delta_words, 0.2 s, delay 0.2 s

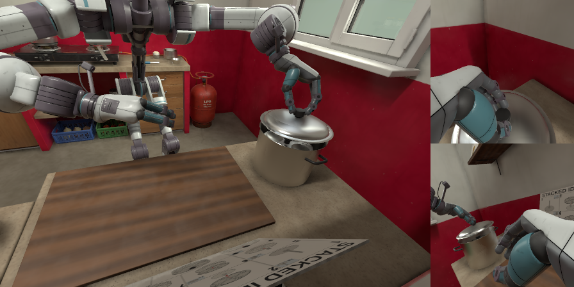R -124 282 503, 67 54 51, 72 -31 -62, 23, tips 21 36 153, 34 79 155, 9 80 155. L 280 241 556, -2 85 -52, -100 -1 3, 22, tips 22 -39 151, 33 -83 154, 9 -82 153. Base. Camera 480, 5 58 81, 100 -8 0

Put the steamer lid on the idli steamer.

R right 0t500500500i500500500m500500500 L down 17 away 3 tipaway 2 close 14t502477492i498513496m500512496 B500500500
